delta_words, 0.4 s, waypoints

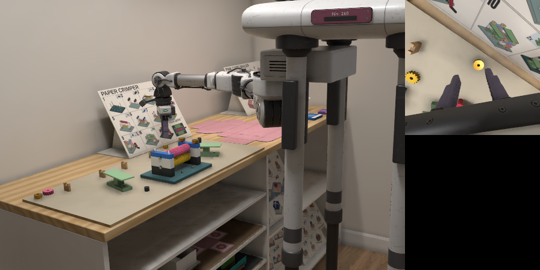R -172 444 1890, 0 100 -1, -20 1 98, 46. Base. Camera 1381, -1 23 97, 100 4 0

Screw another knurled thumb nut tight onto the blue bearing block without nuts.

R left 5 down 21 away 13 tipaway 1 ccw 5 tipleft 1 B500500500
